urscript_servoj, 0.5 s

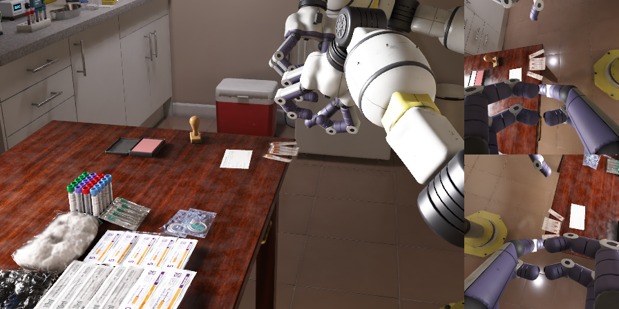R joints 99 6 -72 80 -71 84 -137, 624 210 156, -16 47 -87, 83 53 14, 0, tips 0 0 235, 29 18 173, -29 18 173, -29 -18 173. L joints -27 89 61 137 -74 75 -115, 515 421 145, 46 -38 -80, -88 -33 -35, 0, tips 0 0 235, 29 -18 173, -29 -17 173, -29 18 173. Torso joints 364. Camera -50 1769 660, 47 -79 -39, -86 -51 0
servoj([1.7336, 0.0988, -1.2638, 1.4031, -1.2349, 1.4578, -2.3830]) # right
rq_move(255) # right
set_thumb([0.000, 0.000, 0.235]) # right
set_index([0.029, 0.018, 0.173]) # right
set_middle([-0.029, 0.018, 0.173]) # right
set_ring([-0.029, -0.018, 0.173]) # right
servoj([-0.4777, 1.5581, 1.0581, 2.3948, -1.2905, 1.3053, -1.9987]) # left
rq_move(255) # left
set_thumb([0.000, 0.000, 0.235]) # left
set_index([0.029, -0.018, 0.173]) # left
set_middle([-0.029, -0.017, 0.173]) # left
set_ring([-0.029, 0.018, 0.173]) # left
set_torso([0.364])

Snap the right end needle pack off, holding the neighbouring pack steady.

servoj([1.7472, 0.0962, -1.2522, 1.3811, -1.2105, 1.4930, -2.3941]) # right
set_thumb([0.000, -0.001, 0.236]) # right
set_middle([-0.029, 0.018, 0.174]) # right
set_ring([-0.029, -0.018, 0.174]) # right
servoj([-0.4566, 1.5632, 1.0694, 2.3769, -1.2590, 1.3390, -2.0067]) # left
